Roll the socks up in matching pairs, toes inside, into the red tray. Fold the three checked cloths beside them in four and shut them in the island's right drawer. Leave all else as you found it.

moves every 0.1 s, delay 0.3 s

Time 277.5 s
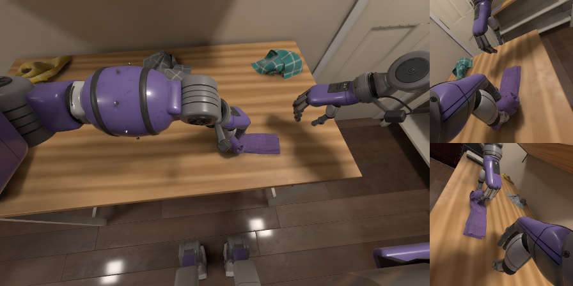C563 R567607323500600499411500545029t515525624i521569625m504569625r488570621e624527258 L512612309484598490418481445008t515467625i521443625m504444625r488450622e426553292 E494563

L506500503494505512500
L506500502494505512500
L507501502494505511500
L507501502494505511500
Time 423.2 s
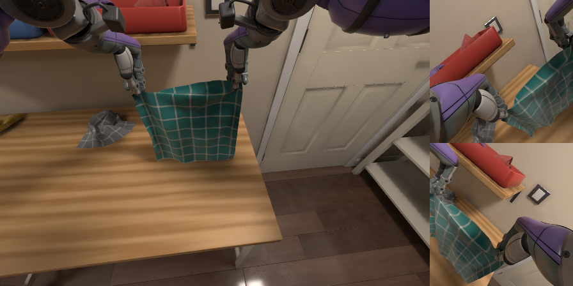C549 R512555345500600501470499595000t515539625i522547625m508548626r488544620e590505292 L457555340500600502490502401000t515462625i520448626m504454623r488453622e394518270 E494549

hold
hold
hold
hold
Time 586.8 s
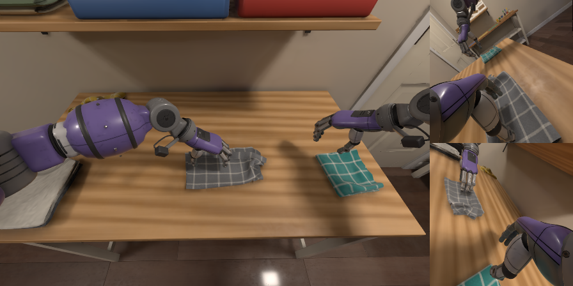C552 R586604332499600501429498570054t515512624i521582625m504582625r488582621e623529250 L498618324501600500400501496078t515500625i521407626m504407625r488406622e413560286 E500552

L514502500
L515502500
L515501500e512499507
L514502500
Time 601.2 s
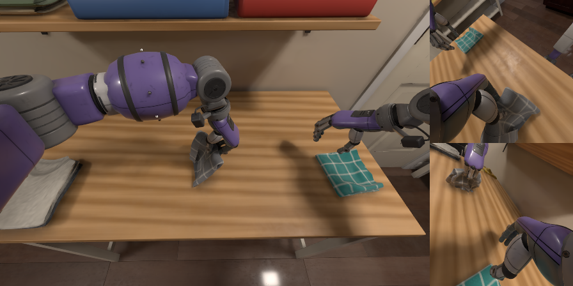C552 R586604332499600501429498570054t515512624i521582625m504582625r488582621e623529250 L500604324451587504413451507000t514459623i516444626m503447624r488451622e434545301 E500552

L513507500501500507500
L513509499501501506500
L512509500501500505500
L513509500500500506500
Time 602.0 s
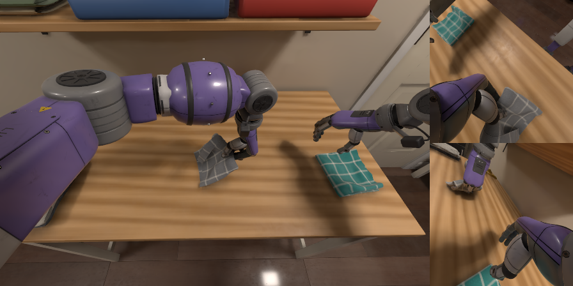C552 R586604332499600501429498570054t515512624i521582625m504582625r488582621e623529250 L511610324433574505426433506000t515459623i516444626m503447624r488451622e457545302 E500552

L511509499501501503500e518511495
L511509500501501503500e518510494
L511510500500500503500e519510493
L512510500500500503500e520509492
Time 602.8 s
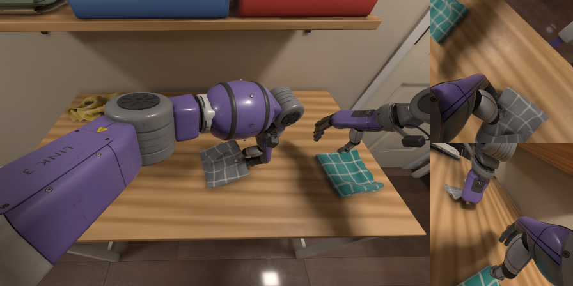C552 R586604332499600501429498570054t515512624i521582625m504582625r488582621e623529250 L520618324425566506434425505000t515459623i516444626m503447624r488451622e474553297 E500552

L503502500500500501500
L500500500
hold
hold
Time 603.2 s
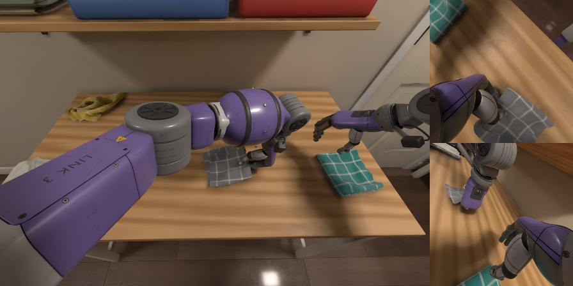C552 R586604332499600501429498570054t515512624i521582625m504582625r488582621e623529250 L523620324424564506436423505000t515459623i516444626m503447624r488451622e480554295 E500552

hold
L501502500
L502505500
L503506500
L503506500
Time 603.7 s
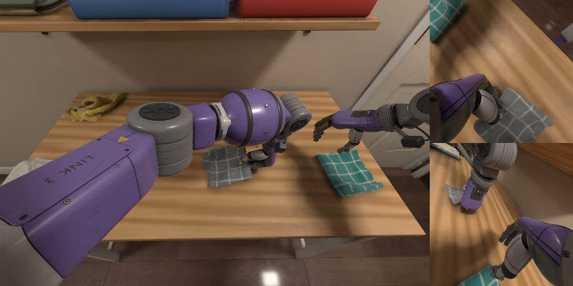C552 R586604332499600501429498570054t515512624i521582625m504582625r488582621e623529250 L523621324423564506436423505000t515459623i516444626m503447624r488451622e480554295 E500552

hold
L501501500
hold
hold
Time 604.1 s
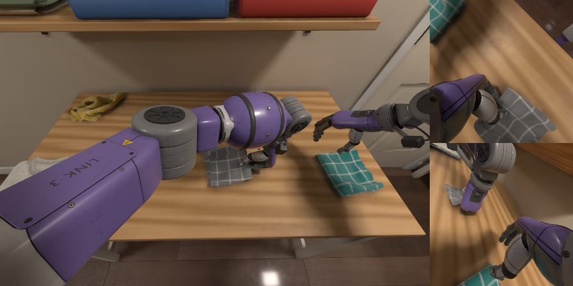C552 R586604332499600501429498570054t515512624i521582625m504582625r488582621e623529250 L524623324423564506436423505000t515459623i516444626m503447624r488451622e482555294 E500552

hold
L499499500500500498500
L498498500500500497500t503485494i503513495m501501499r499495501
L499497500500500497500t501504500i504497499m501489501r499483501
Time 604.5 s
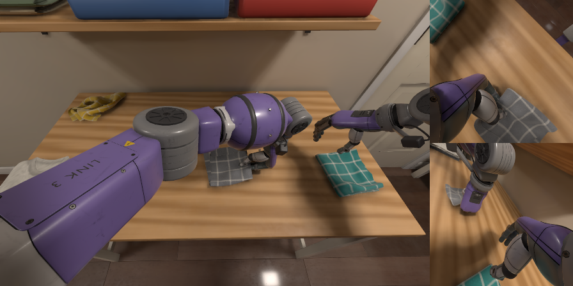C552 R586604332499600501429498570054t515512624i521582625m504582625r488582621e623529250 L524623324423564506436423505000t515459623i516444626m503447624r488451622e482555294 E500552

L502497500500500497500t500519501i503485500m501484500r500478501
L503497501500500497500t499523502i502482500m500486500r501481499
L504497500i501485500m500488500
L503497500499500498500t500507500i501494500m500493501
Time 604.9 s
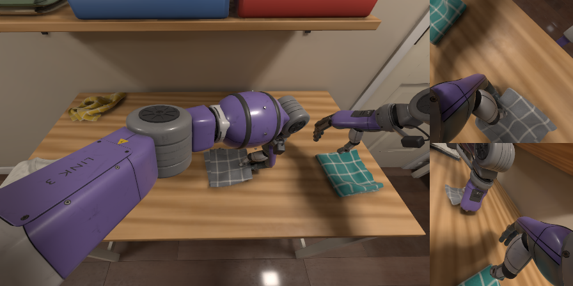C552 R586604332499600501429498570054t515512624i521582625m504582625r488582621e623529250 L524622324426567506433426505004t516461623i520443625m504440625r487440623e479555295 E500552

L503497500499500497500
L503497501500500497500
L503497501500500497500
L503497500500500497500
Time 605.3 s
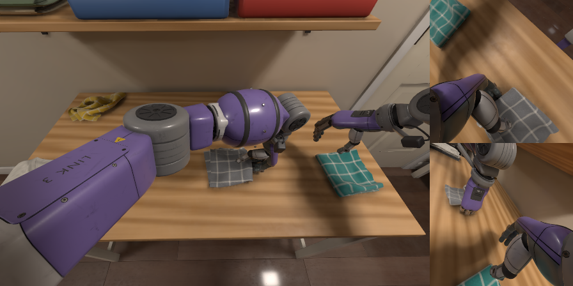C552 R586604332499600501429498570054t515512624i521582625m504582625r488582621e623529250 L525621324428570506431428506041t515481624i521425625m504426625r488425622e478554296 E500552

L502498500500500497500
L502498500500500497500
L503498500500500497500
L504498500499500497500
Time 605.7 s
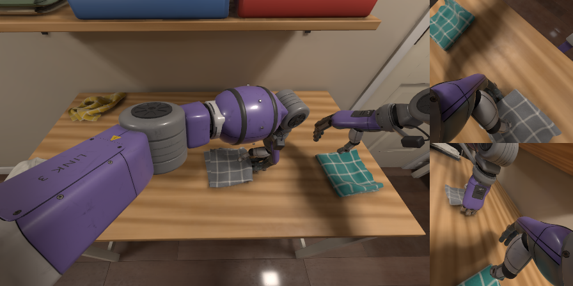C552 R586604332499600501429498570054t515512624i521582625m504582625r488582621e623529250 L527620324432573506428431506041t515481624i521425625m504425625r488425622e477554296 E500552

L504499501499500497500
L504500500500500497500
L505500500500500497500
L505500500500500497500
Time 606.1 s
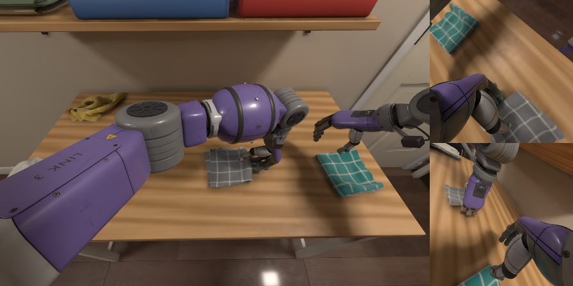C552 R586604332499600501429498570054t515512624i521582625m504582625r488582621e623529250 L528619324435576505425435506041t515481624i521425625m504425625r488425622e476554296 E500552

L505500500
L503500500500500499500
hold
hold
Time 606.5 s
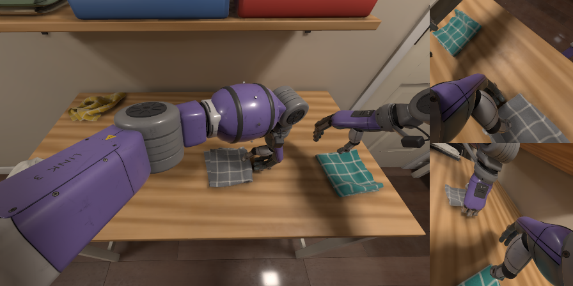C552 R586604332499600501429498570054t515512624i521582625m504582625r488582621e623529250 L530619324438578505422438506041t515481624i521425625m504425625r488425622e476555296 E500552

L499491500499500493500
L499482500499500487500
L497478501499500485500
L496478501499499485500
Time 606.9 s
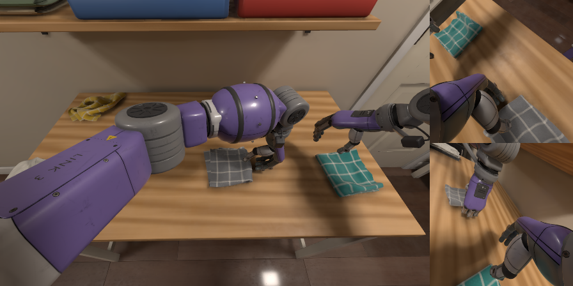C552 R586604332499600501429498570054t515512624i521582625m504582625r488582621e623529250 L531619324439579505421439506041t515481624i521425625m504425625r488425622e474555297 E500552

L490484502500495486500e462501505
L483489503500491487500
L480492504501489488500
L479493504501488488500
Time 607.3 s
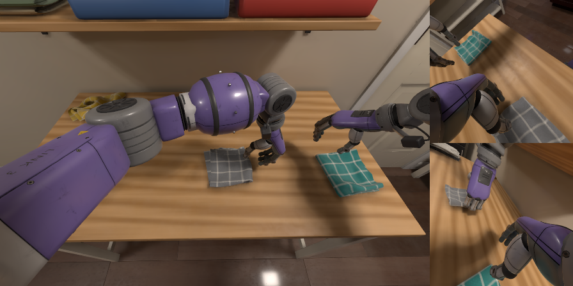C552 R586604332499600501429498570054t515512624i521582625m504582625r488582621e623529250 L530610324458590504410457506041t515481624i521425625m504425625r488425622e459555300 E500552

L480493503501488488500
L479493503501488488500
L479493503501488488500
L478493504501488488500
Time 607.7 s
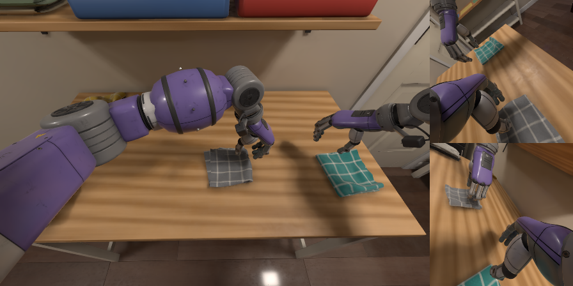C552 R586604332499600501429498570054t515512624i521582625m504582625r488582621e623529250 L523607326474597500404474490041t515481624i521425625m504425625r488425622e441558298 E500552

L479494503502489488500
L479494503502488489500
L473497505501486493500
L467500507500484498500
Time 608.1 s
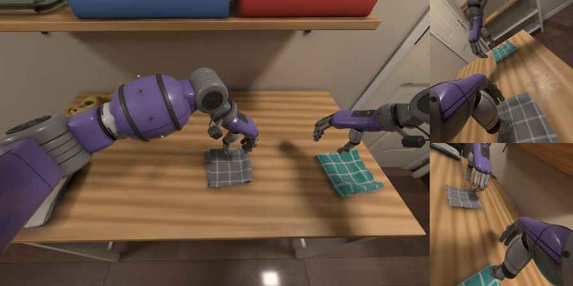C552 R586604332499600501429498570054t515512624i521582625m504582625r488582621e623529250 L515604327492600499404492473041t515481624i521425625m504425625r488425622e426562292 E500552

L463502507499484500500
L462501508500483500500e473495484
L463501508500483500500
L462501508500483501500
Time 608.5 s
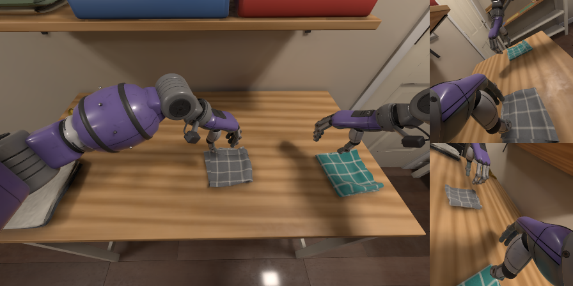C552 R586604332499600501429498570054t515512624i521582625m504582625r488582621e623529250 L503603329500600500412500453041t515481624i521425625m504425625r488425622e413563285 E500552

L463501507500483501500
L463501507500483500500
L462501507500483500500
L462501508500483500500
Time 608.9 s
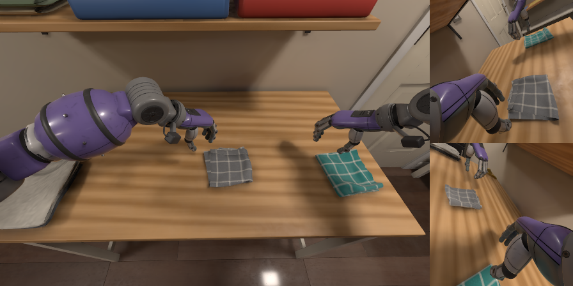C552 R586604332499600501429498570054t515512624i521582625m504582625r488582621e623529250 L487604333500600500425500433041t515481624i521425625m504425625r488425622e404561278 E500552

L462501508500483500500
L462501508500483500500
L463501507500483501500
L465501507500484501500e488492489
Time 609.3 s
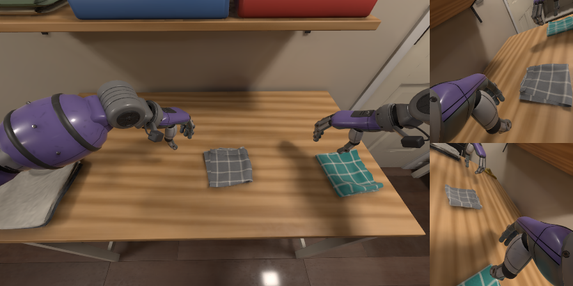C552 R586604332499600501429498570054t515512624i521582625m504582625r488582621e623529250 L471604336500600500444501417041t515481624i521425625m504425625r488425622e396560271 E500552

L478501504500490500500
L491500502500496500500
hold
hold
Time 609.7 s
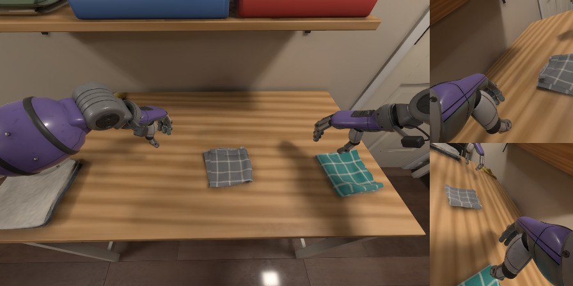C552 R586604332499600501429498570054t515512624i521582625m504582625r488582621e623529250 L456604339500600500465500406041t515481624i521425625m504425625r488425622e391557266 E500552

hold
B500502500
B500506500
B500510500
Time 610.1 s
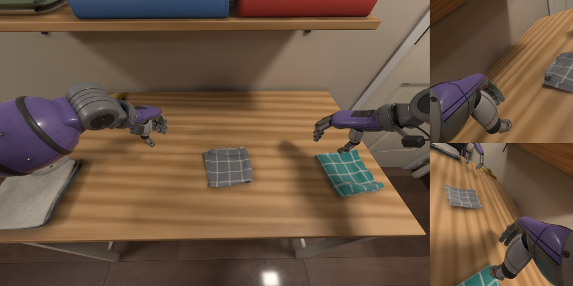C552 R586604332499600501429498570054t515512624i521582625m504582625r488582621e623529250 L456604339500600500466500406041t515481624i521425625m504425625r488425622e391557266 E500552

B500515500
B500519500
B500523500
B500526500
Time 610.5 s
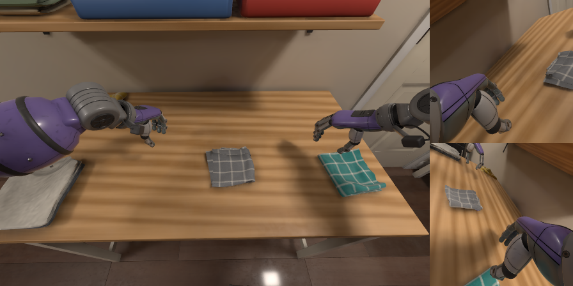C552 R586604332499600501429498570054t515512624i521582625m504582625r488582621e623529250 L456604339500600500466500406041t515481624i521425625m504425625r488425622e391557266 E500552

B500530500
B500533500
B500535500
B500537501
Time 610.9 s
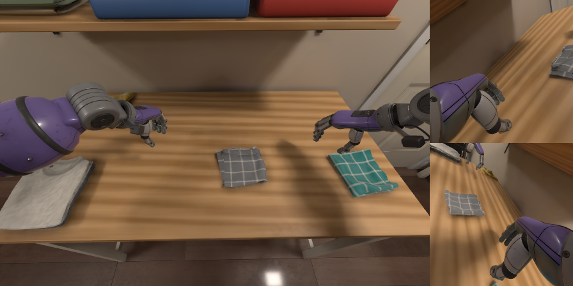C552 R586604332499600501429498570054t515512624i521582625m504582625r488582621e623529250 L456604339500600500466500406041t515481624i521425625m504425625r488425622e391557266 E500552

B500537501
B500539500
B500540500
B500540500
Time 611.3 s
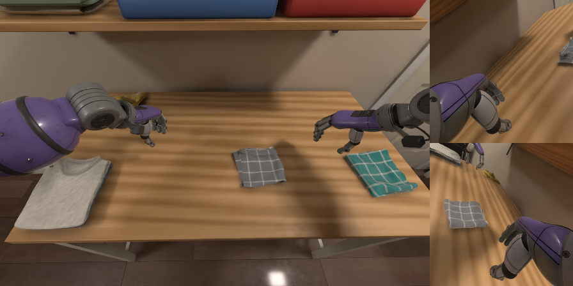C552 R586604332499600501429498570054t515512624i521582625m504582625r488582621e623529250 L456604339500600500466500406041t515481624i521425625m504425625r488425622e391557266 E500552

B500538500
B500537500
B500536500
B500535500
